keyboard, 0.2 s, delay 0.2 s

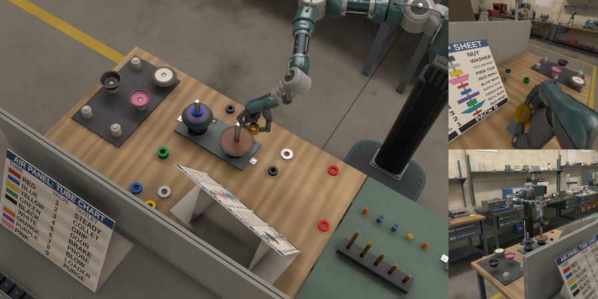R 148 1463 970, -12 86 -49, -98 -1 22, 21, tips 17 21 107, 17 71 108, 6 44 66, -10 42 58, -21 41 53. Base. Camera 2506, 3 85 52, 100 -4 0

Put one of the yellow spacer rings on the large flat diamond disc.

> a7 f11 w4 x15
